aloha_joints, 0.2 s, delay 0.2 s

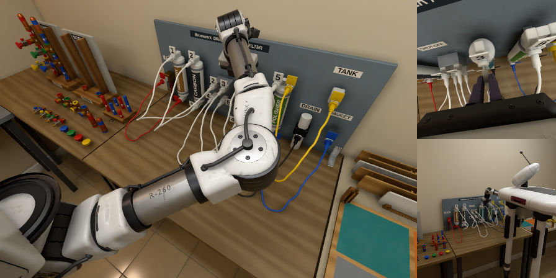R joints 47 104 -79 84 86 -82 38, 891 -37 302, 45 -1 -89, 1 -100 1, 12. Torso joints 664. Base. Camera 294 -296 684, 57 39 -72, 54 -84 -4
[0.827, 1.816, -1.376, 1.471, 1.503, -1.427, 0.671, 0.11, 0.664, 0.000, 0.000, 0.000]

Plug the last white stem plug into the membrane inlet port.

[0.814, 1.815, -1.379, 1.448, 1.500, -1.425, 0.660, 0.00, 0.664, 0.000, 0.000, 0.000]
